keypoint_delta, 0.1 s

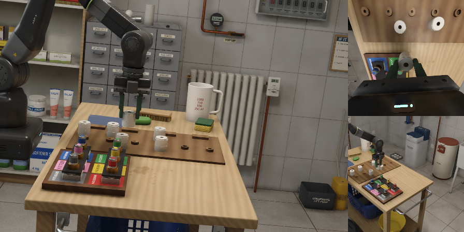R -93 450 1758, 0 100 1, 99 0 10, 40. Base. Camera 1447, 3 24 97, 99 -10 0

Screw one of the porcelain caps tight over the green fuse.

R490501469511500484487500514
